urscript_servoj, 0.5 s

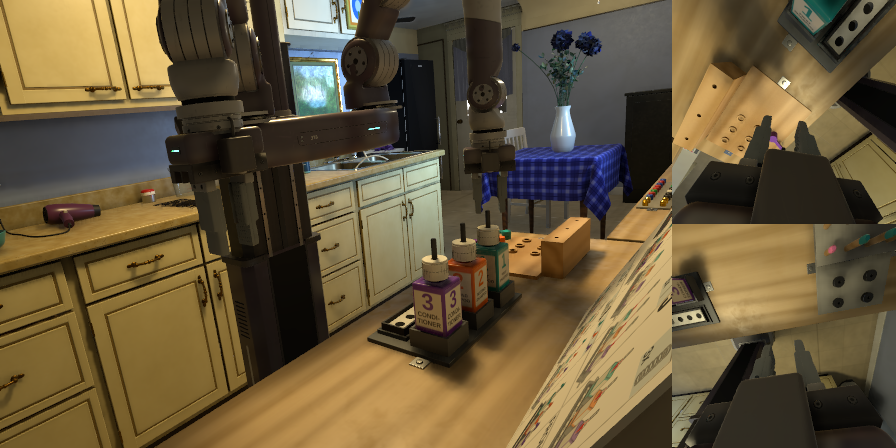R joints 40 12 38 113 0 18 -41, 285 -374 228, -1 1 -100, 1 -100 -1, 30. L joints 5 23 48 108 8 2 -74, 324 209 141, 0 0 -100, -87 -49 1, 35. Torso joints 884. Base. Camera 715 -634 347, -69 69 -23, 72 68 -11
servoj([0.6895, 0.2053, 0.6592, 1.9646, 0.0038, 0.3218, -0.7078]) # right
rq_move(173) # right
servoj([0.0838, 0.3977, 0.8322, 1.8873, 0.1416, 0.0278, -1.2861]) # left
rq_move(160) # left
set_torso([0.884])
set_base([0.000, 0.000, 0.0000])

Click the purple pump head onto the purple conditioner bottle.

servoj([0.6883, 0.2056, 0.6592, 1.9642, 0.0015, 0.3216, -0.7043]) # right
servoj([0.2931, 0.2786, 1.1980, 1.6290, 0.2384, 0.0347, -1.2277]) # left
set_base([0.000, 0.000, -0.0003])
